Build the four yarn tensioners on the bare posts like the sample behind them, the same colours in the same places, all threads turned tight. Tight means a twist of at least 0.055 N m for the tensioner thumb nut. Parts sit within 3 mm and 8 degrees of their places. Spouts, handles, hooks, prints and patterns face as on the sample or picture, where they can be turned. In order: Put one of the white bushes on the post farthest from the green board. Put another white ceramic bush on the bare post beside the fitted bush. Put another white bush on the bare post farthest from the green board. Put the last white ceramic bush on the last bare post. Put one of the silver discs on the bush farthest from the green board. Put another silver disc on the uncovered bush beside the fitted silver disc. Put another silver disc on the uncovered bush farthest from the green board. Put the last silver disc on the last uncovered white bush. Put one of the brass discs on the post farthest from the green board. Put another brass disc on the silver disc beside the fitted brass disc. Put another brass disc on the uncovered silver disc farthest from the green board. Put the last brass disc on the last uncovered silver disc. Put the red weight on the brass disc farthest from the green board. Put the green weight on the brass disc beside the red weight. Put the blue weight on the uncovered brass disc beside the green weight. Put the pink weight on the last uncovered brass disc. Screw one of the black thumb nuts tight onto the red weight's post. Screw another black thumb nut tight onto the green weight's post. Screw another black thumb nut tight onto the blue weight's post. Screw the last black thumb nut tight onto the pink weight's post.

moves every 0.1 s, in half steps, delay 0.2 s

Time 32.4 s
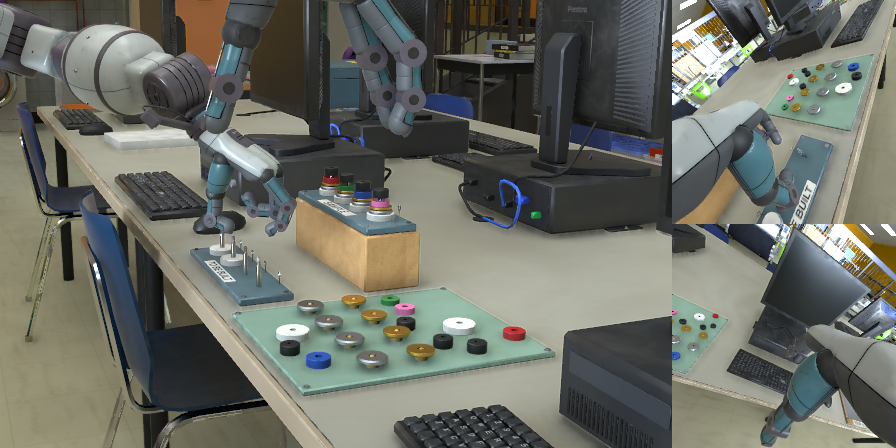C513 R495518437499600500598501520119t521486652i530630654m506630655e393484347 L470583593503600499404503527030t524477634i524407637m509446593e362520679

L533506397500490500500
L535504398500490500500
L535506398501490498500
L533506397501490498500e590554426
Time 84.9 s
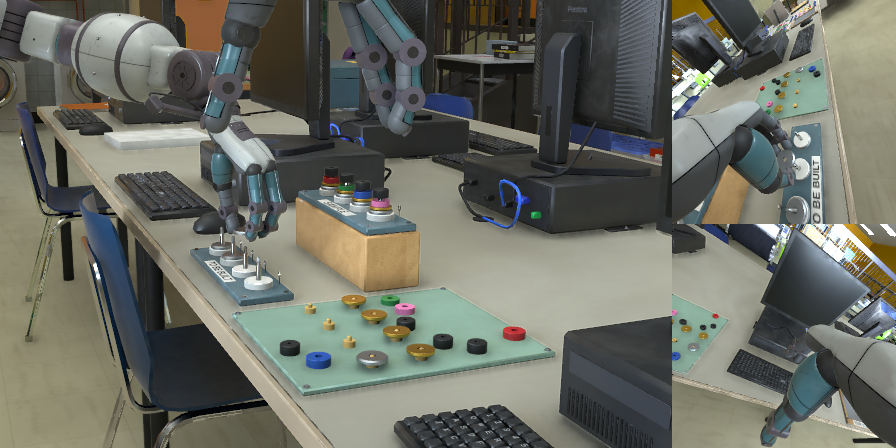C513 R495518437499600501598501520119t521486652i530630654m506630655e393483347 L466582607500600500423500564031t521468653i534417654m509417655e351508684

L500518500
L498518499
L500520500
L500522500
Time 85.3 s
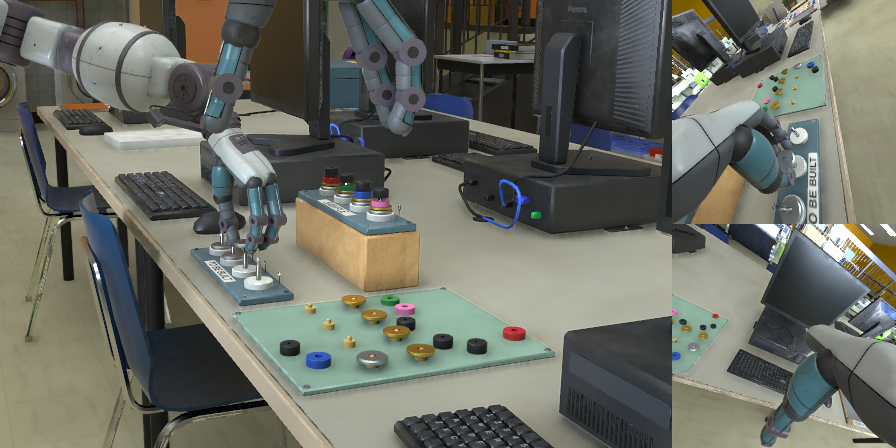C513 R495518437499600501598501520119t521486652i530630654m506630655e393483347 L466587607500600500423500564031t521468653i534417654m509417655e352510683

L500524500
L500526500
L500524500
L500520500e504498500
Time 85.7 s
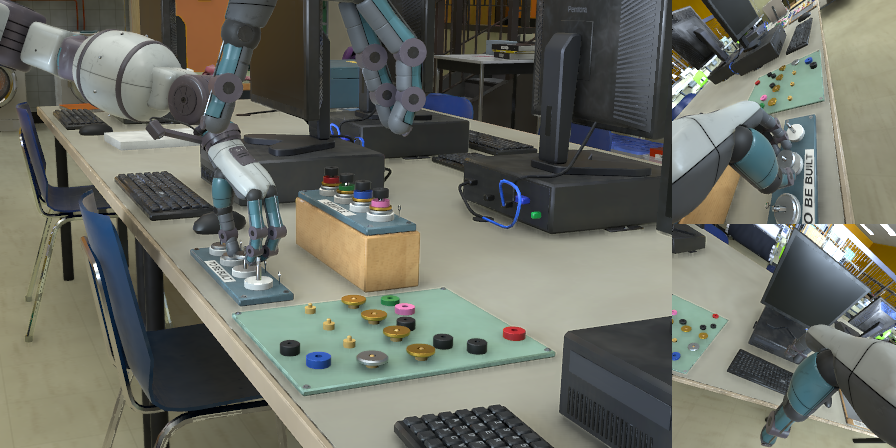C513 R495518437499600501598501520119t521486652i530630654m506630655e393483347 L466592607500600500423500564031t521468653i534417654m509417655e352513683

L500512500e504496500
hold
hold
hold
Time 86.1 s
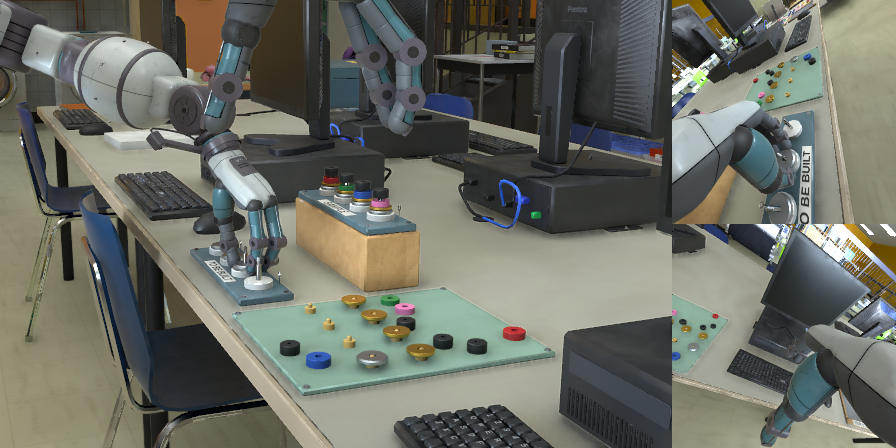C513 R495518437499600501598501520119t521486652i530630654m506630655e393483347 L466595607500600500423500564031t521468653i534417654m509417655e353513682

Lt500497500i500502500m500502500
L500498500t500501500i500501500m500501500
Li500499500m500499500
L500496500
L500486500t500501500i500498500m500498500
L500474500i500498500
L500458500t500504500i500496500m500496500
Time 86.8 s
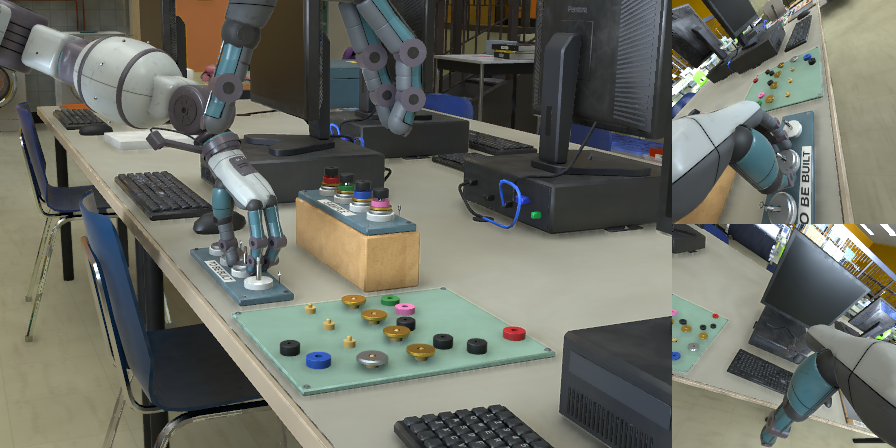C513 R495518437499600501598501520119t521486652i530630654m506630655e393483347 L466595607500600500423500564034t521470653i534416654m509416655e353512683

L500442496t500503500m500496500
L511430479
L523430458
L536456431
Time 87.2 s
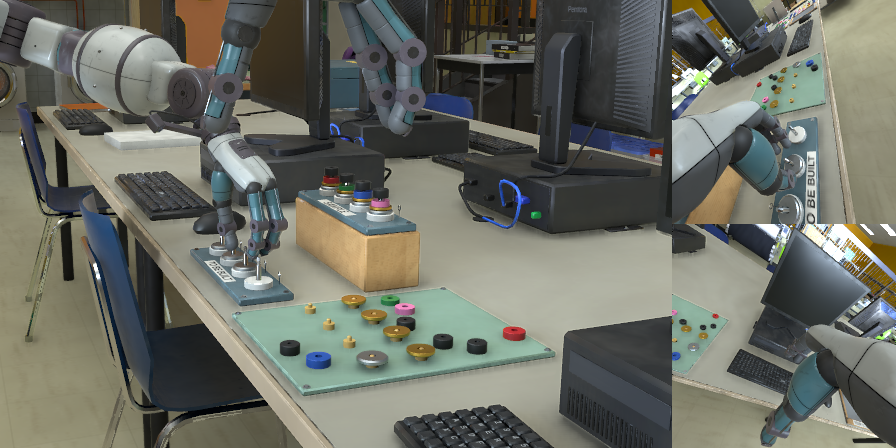C513 R495518437499600501598501520119t521486652i530630654m506630655e393483347 L466584606500600500423500564041t521473653i534412654m509412655e353509683

L546484411
L549502402e591542470
L551504402e594538465
L551504402
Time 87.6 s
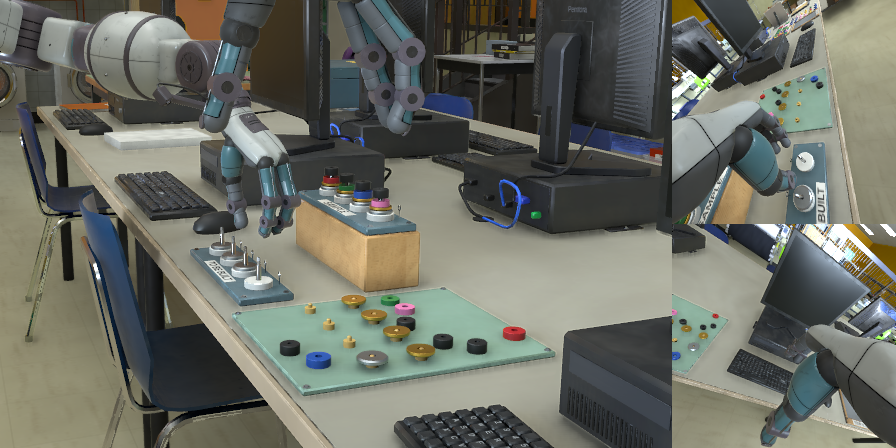C513 R495518437499600501598501520119t521486652i530630654m506630655e393483347 L474577591499600500423499564041t521473653i534411655m509411655e368516679

L549504402499498497500
L549504402
L548506403e587534445
L548506403
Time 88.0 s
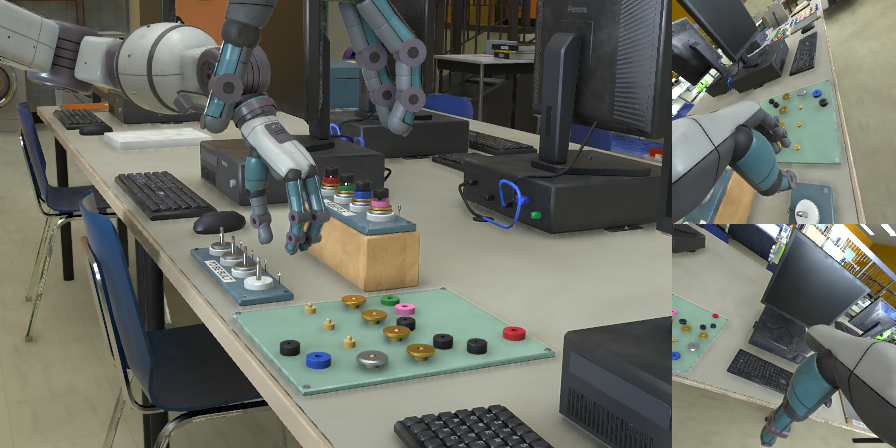C513 R495518437499600500598501520119t521486652i530630654m506630655e393484347 L483577573499600500423499564041t521473653i534411655m509411655e383523672

L548504403
L548504403
L548504403500498500500e580522428
L548506403e577518426
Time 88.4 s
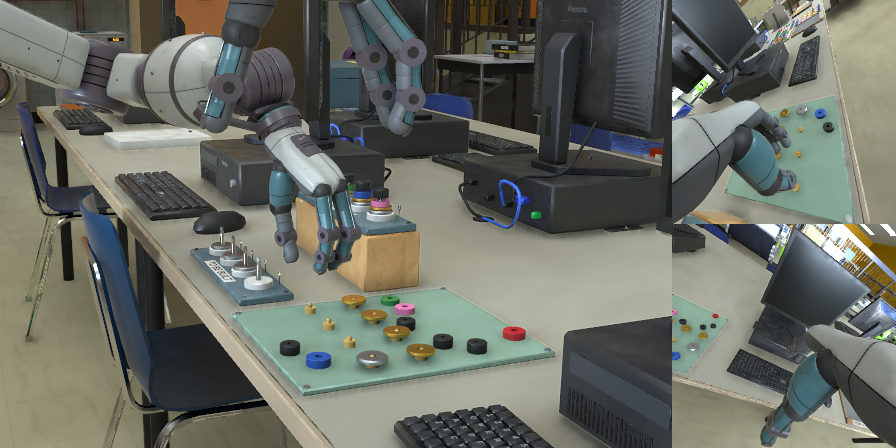C513 R495518437499600500598501520119t521486652i530630654m506630655e393484347 L493579553500600500423500564041t521473653i534411655m509411655e402530659

L549506402e572518423
L548512403499498497500e565520419
L545518409e557520420
L536530426e541522433
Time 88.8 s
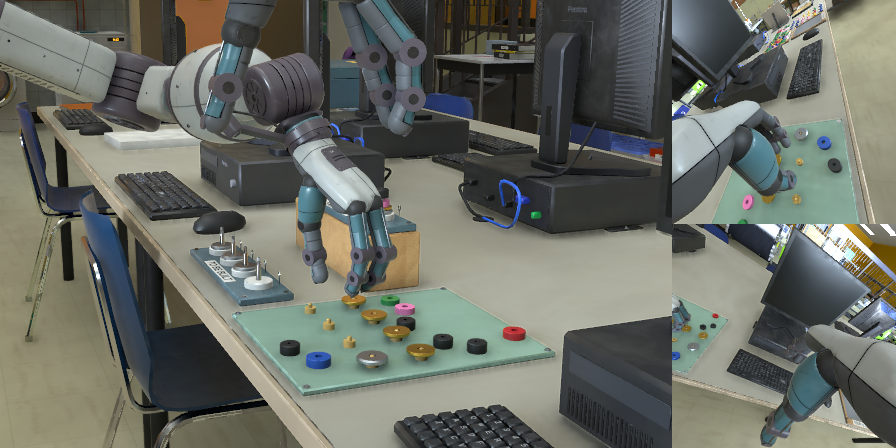C513 R495518437499600500598501520119t521486652i530630654m506630655e393484347 L503580532499600500422499563041t521473653i534411655m509411655e418534643

L526538448
L515538472
L506530489
L501520498
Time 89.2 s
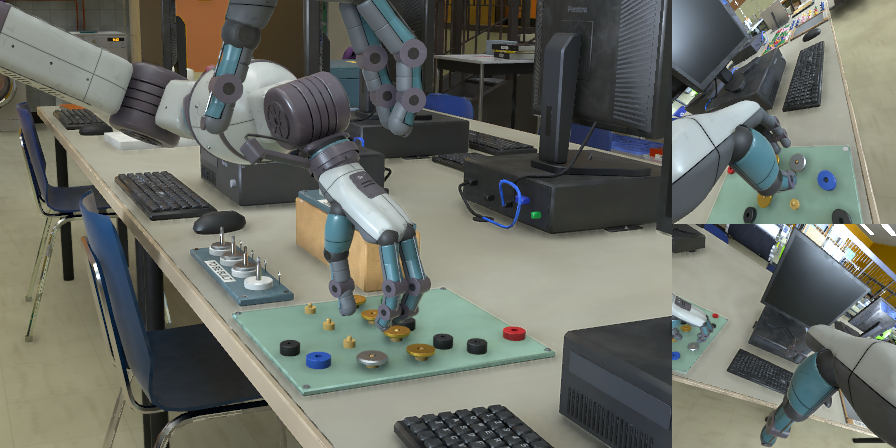C513 R495518437499600501598501520119t521486652i530630654m506630655e393484347 L512586515499600500422499562041t521473653i534411655m509411655e428539627

L500510500
hold
hold
hold
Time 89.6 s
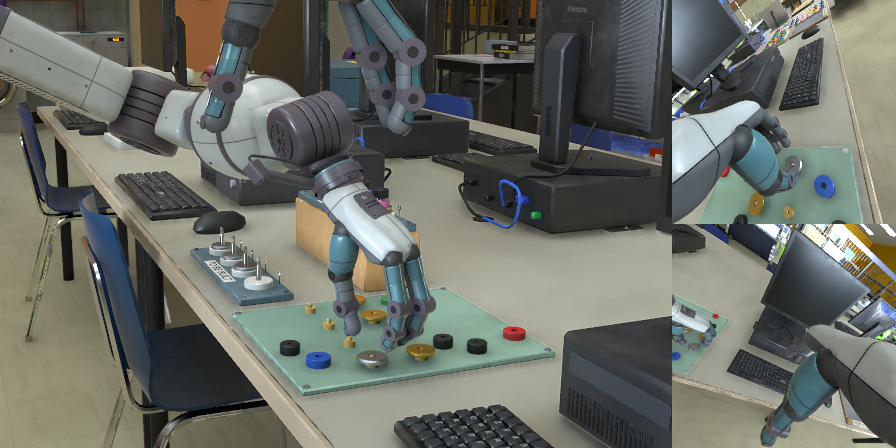C513 R495518437499600501598501520119t521486652i530630654m506630655e393484347 L512590514500600500422500562041t521473653i534411655m509411655e428541627

hold
L501514503
L501526503
L499534502
L500530500
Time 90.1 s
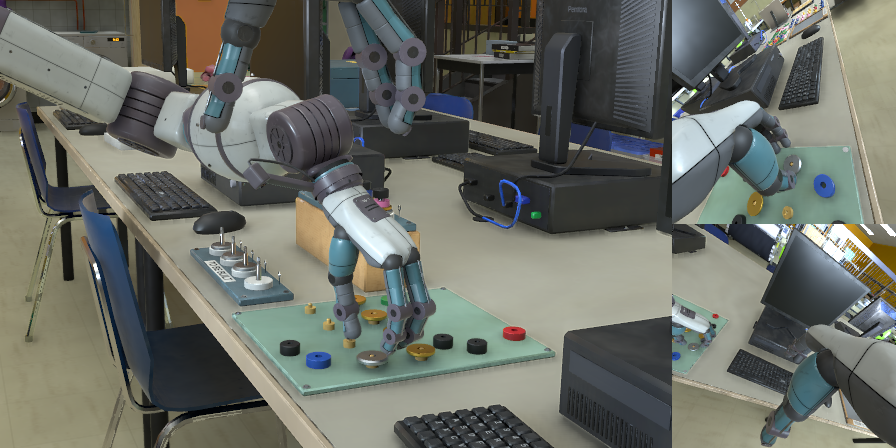C513 R495518437499600501598501520119t521486652i530630654m506630655e393483347 L512592515500600500422500562041t521473653i534411655m509411655e427541627

L500522500
L500510500
L500504500
hold
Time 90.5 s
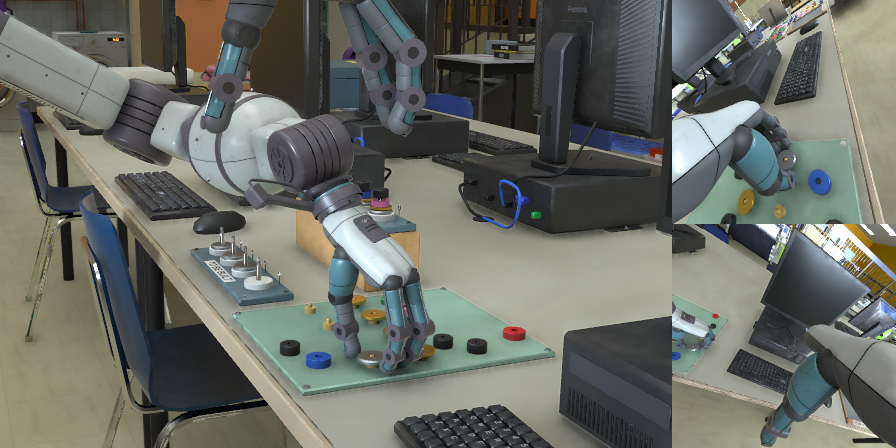C513 R495518437499600501598501520119t521486652i530630654m506630655e393484347 L512597515500600500422500562041t521473653i534411655m509411655e426544626

Lt501500500
hold
Lt501497500i500502500m500503499
Lt500494500i500505500m500506500
hold
Lt500494500i500505500m500505500
L500504500t500494500i500505500m500506500
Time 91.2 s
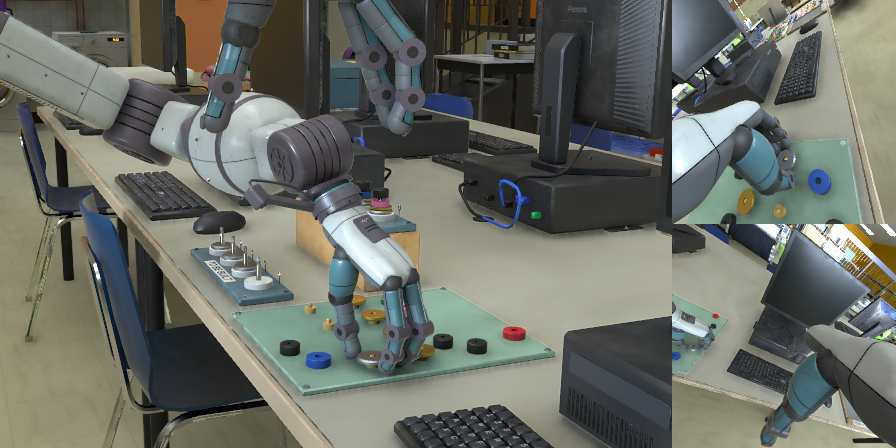C513 R495518437499600501598501520119t521486652i530630654m506630655e393484347 L512597515500600500422500562034t521470654i534415655m509416655e426544626

Lt500499500i499500500
Lt501496499i499501500m500501499
Lt501492498i499502499m500502498
Lm500501498
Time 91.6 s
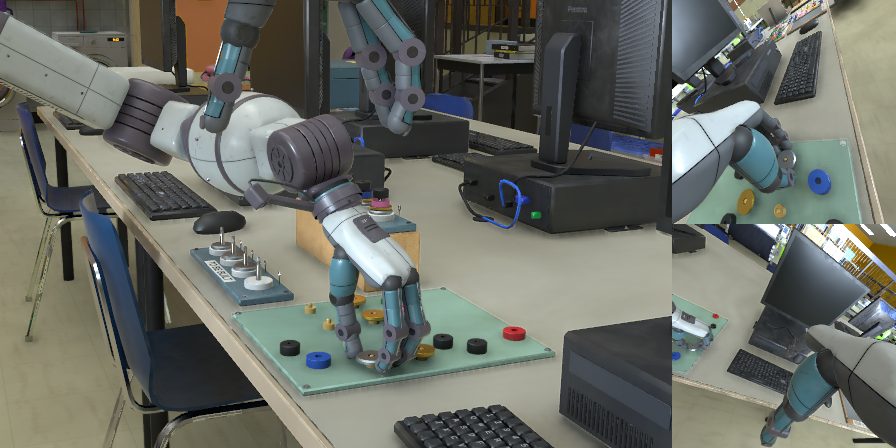C513 R495518437499600501598501520119t521486652i530630654m506630655e393484347 L512597515500600500422500562032t521470654i534417655m509419655e426544626

L500502500i500504499m500503499
L500500500
L500494500
L500490500
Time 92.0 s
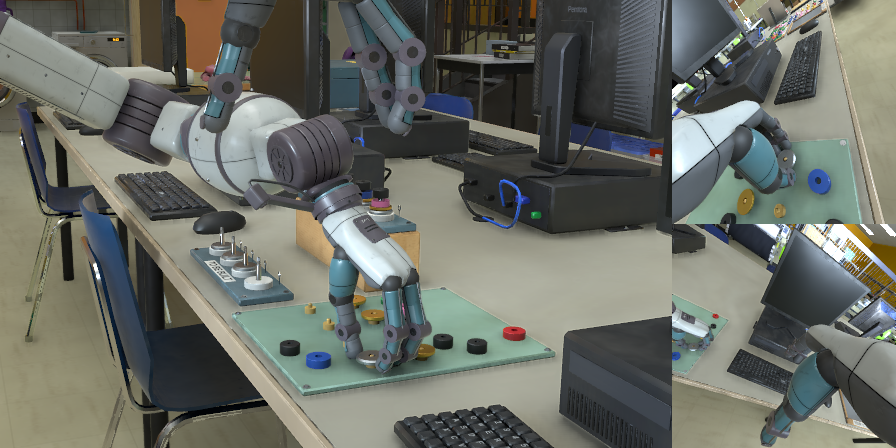C513 R495518437499600501598501520119t521486652i530630654m506630655e393484347 L512597515500600500422500562031t521469653i534417654m509418654e426544626

L500482500
L500480500e507484504
L500484500
hold
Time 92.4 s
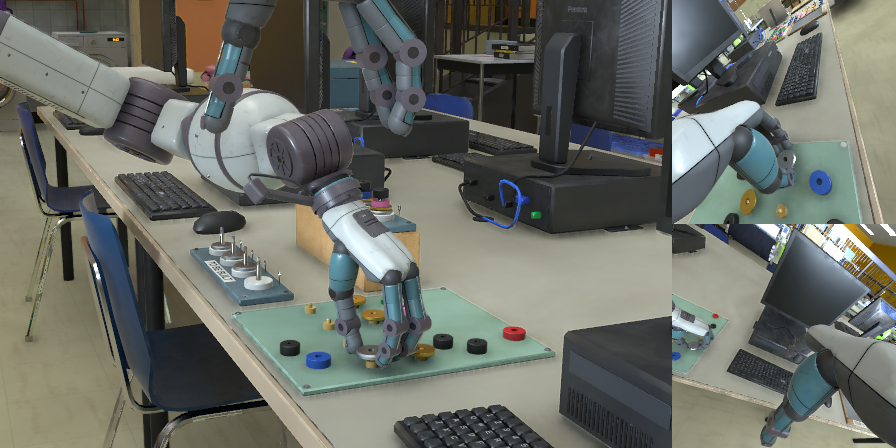C513 R495518437499600501598501520119t521486652i530630654m506630655e393484347 L512595515500600500422500562031t521469653i534417655m509418654e426544626

L500500500
hold
hold
hold
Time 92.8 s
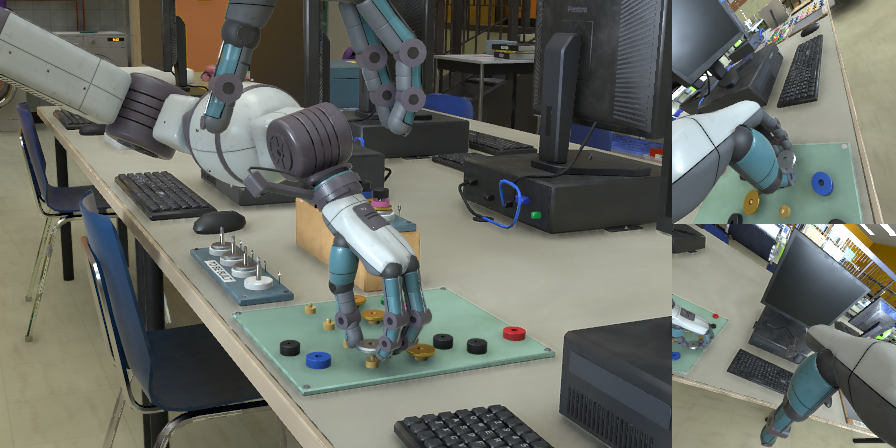C513 R495518437499600501598501520119t521486652i530630654m506630655e393483347 L512593515500600500422500562031t521469653i534417655m509418654e427542627

L500488500
L499472502
L495452509
L488442523
L473446554
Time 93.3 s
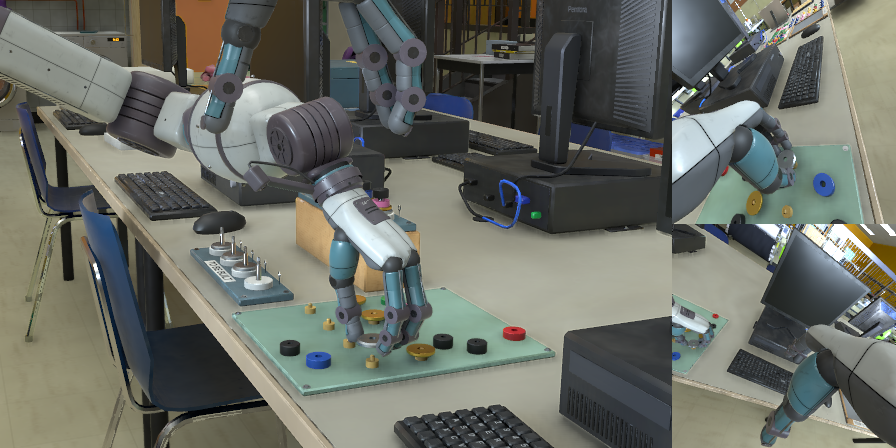C513 R495518437499600501598501520119t521486652i530630654m506630655e393483347 L512589515500600500422500562031t521469653i534417655m509418654e427540628

L458462582e456472576
L448480599
L446490603
L444498602501502503500
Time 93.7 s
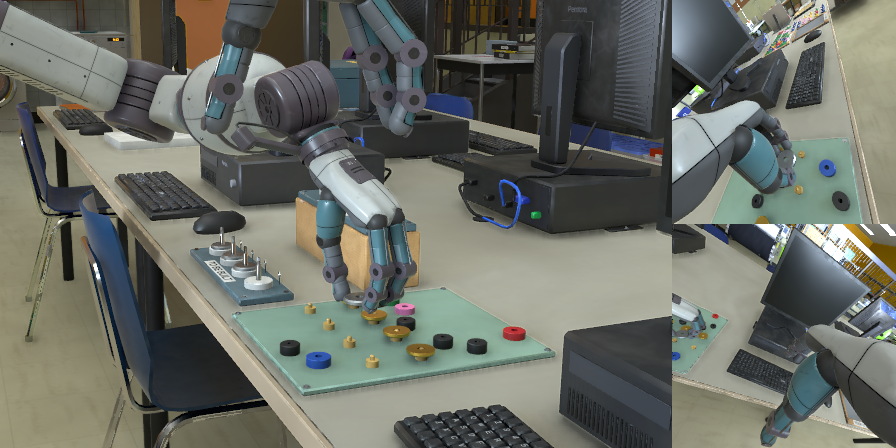C513 R495518437499600501598501520119t521486652i530630654m506630655e393483347 L507580525501600500422500562031t521469653i534417655m509418654e422536637

L445498600e420474579
L447498601e417470578
L446498603499502502500e411466575
L445500605
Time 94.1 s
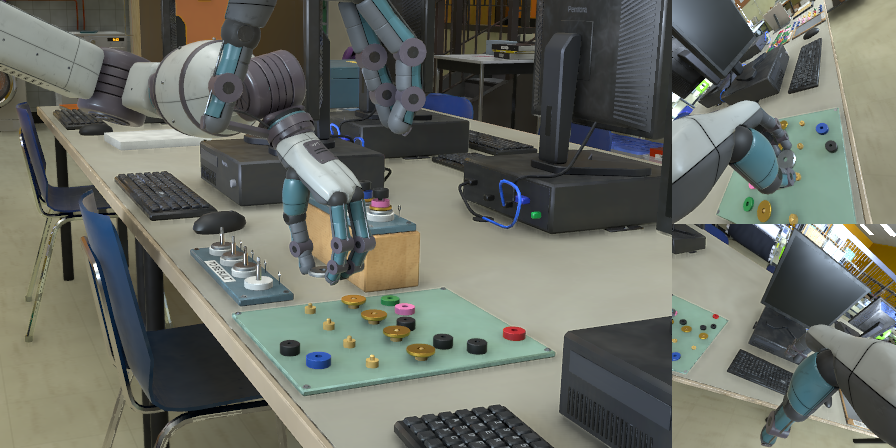C513 R495518437499600501598501520119t521486652i530630654m506630655e393483347 L496579546501600500422500563031t521469653i534417655m509418654e406532655

L446496603
L446498603
L448498599502502501500
L455498587
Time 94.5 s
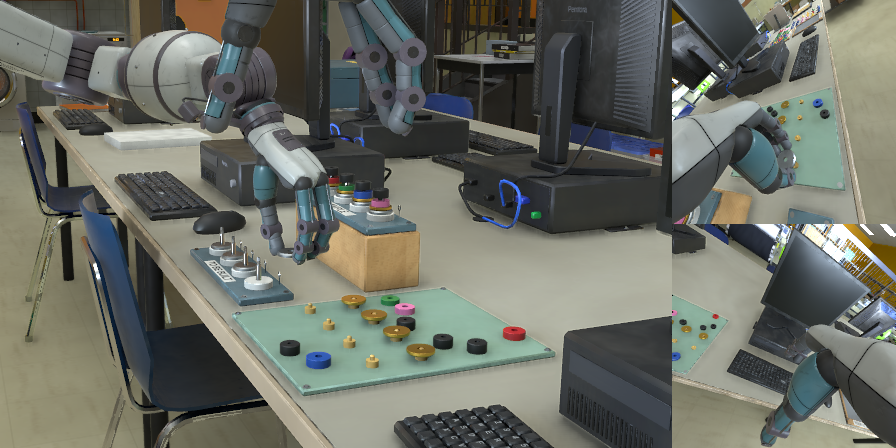C513 R495518437499600501598501520119t521486652i530630654m506630655e393483347 L484578568501600500423501564031t521469653i534417655m509418654e387525670

L463498568
L474500547e457470520
L485498533
L492500519
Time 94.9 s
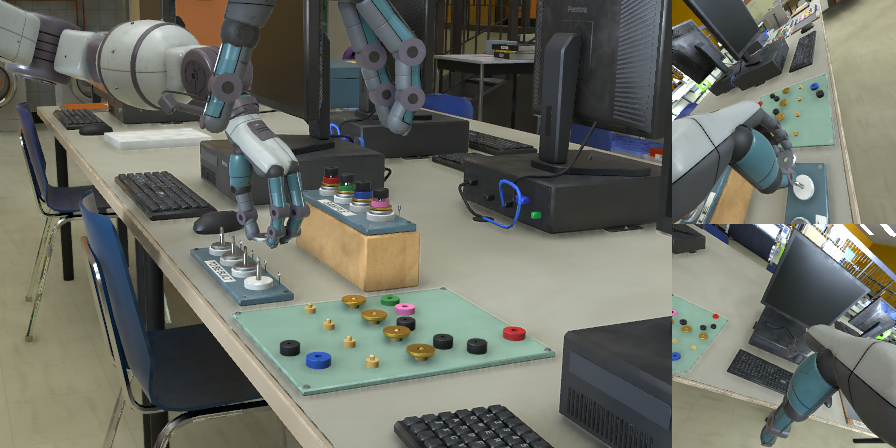C513 R495518437499600501598501520119t521486652i530630654m506630655e393483347 L475578586501600500423501564031t521469653i534417655m509418654e369518678

L495500509
hold
hold
L500500500
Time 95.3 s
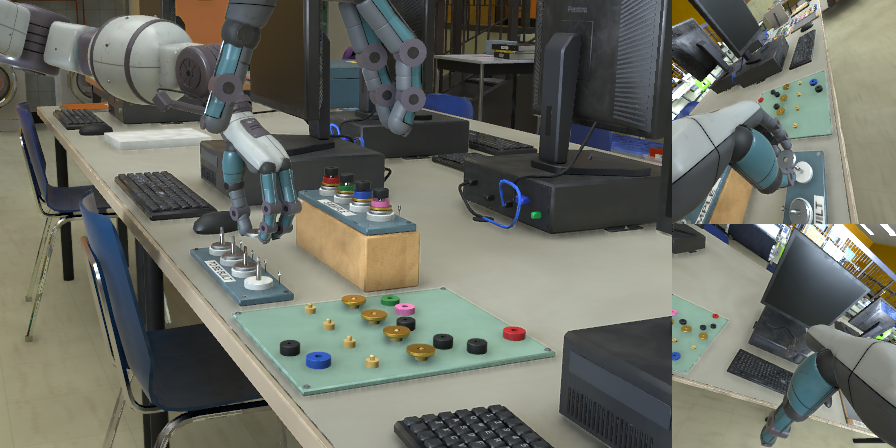C513 R495518437499600501598501520119t521486652i530630654m506630655e393484347 L472578591501600500423500564031t521469653i534417655m509418654e365514680

hold
L500502500
L500510500
L502520501
L502528501
L502530501
